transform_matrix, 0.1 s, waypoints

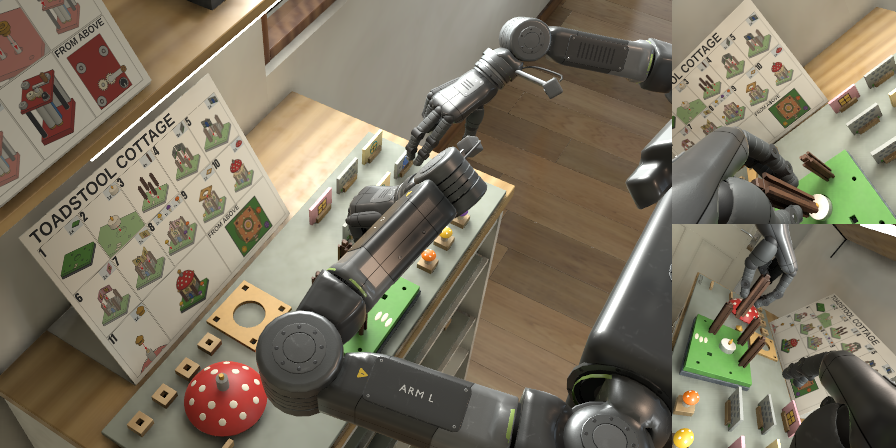R 431 -251 1036, 13 28 -95, 40 86 31, 96, tips 15 -12 123, 24 105 124, 6 106 125, -10 40 66, -21 39 60. L 417 -21 1049, 0 1 -100, -100 0 0, 13, tips 15 -34 124, 24 -61 125, 6 -61 125, -10 -42 56, -22 -42 51. Base. Camera 41 686 2014, 35 -55 -76, -84 -54 0
right matrix: -0.908 0.399 0.129 0.431 0.419 0.862 0.285 -0.251 0.002 0.313 -0.950 1.036; gripper: 0.096; thumb: 0.015 -0.012 0.123; index: 0.024 0.105 0.124; middle: 0.006 0.106 0.125; ring: -0.010 0.040 0.066; little: -0.021 0.039 0.060
left matrix: -0.005 -1.000 0.000 0.417 -1.000 0.005 0.006 -0.021 -0.006 0.000 -1.000 1.049; gripper: 0.013; thumb: 0.015 -0.034 0.124; index: 0.024 -0.061 0.125; middle: 0.006 -0.061 0.125; ring: -0.010 -0.042 0.056; little: -0.022 -0.042 0.051
base: 0.000 0.000 0.000

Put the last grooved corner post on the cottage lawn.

right matrix: -0.908 0.398 0.131 0.431 0.419 0.862 0.284 -0.250 0.000 0.313 -0.950 1.036; middle: 0.005 0.106 0.125
left matrix: 0.004 -1.000 0.004 0.412 -1.000 -0.004 0.002 -0.032 -0.002 -0.004 -1.000 1.030; gripper: 0.000; thumb: 0.016 -0.043 0.122; index: 0.023 -0.057 0.124; middle: 0.006 -0.056 0.123; little: -0.021 -0.041 0.052
base: -0.001 0.000 0.000
